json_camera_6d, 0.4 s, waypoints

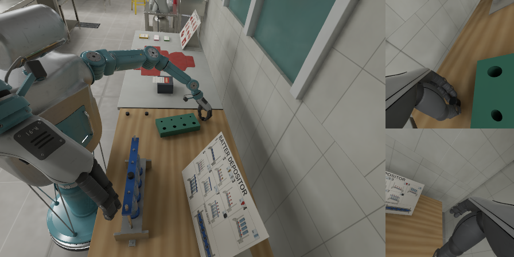R -174 98 327, -11 72 69, 91 35 -23, 96, tips 15 -12 123, 21 106 124, 4 106 125. L 66 -68 1301, -11 72 69, -91 -35 22, 17, tips 15 -30 125, 24 -62 126, 6 -62 126. Base. Camera 856, 11 -72 -69
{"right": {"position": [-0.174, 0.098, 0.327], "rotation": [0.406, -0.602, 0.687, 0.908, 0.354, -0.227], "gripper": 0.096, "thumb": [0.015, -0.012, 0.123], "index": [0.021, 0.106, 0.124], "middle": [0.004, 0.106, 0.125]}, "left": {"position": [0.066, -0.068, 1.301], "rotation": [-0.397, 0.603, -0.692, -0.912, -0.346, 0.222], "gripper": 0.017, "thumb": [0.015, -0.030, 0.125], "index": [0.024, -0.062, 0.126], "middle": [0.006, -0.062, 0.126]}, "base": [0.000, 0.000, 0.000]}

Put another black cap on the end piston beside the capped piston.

{"right": {"position": [-0.175, 0.098, 0.326], "rotation": [0.407, -0.599, 0.690, 0.907, 0.355, -0.227], "gripper": 0.096, "thumb": [0.015, -0.012, 0.123], "index": [0.021, 0.106, 0.124], "middle": [0.004, 0.106, 0.125]}, "left": {"position": [0.067, -0.072, 1.298], "rotation": [-0.397, 0.602, -0.692, -0.911, -0.347, 0.221], "gripper": 0.000, "thumb": [0.016, -0.046, 0.120], "index": [0.023, -0.056, 0.124], "middle": [0.006, -0.056, 0.123]}, "base": [0.000, 0.000, 0.000]}
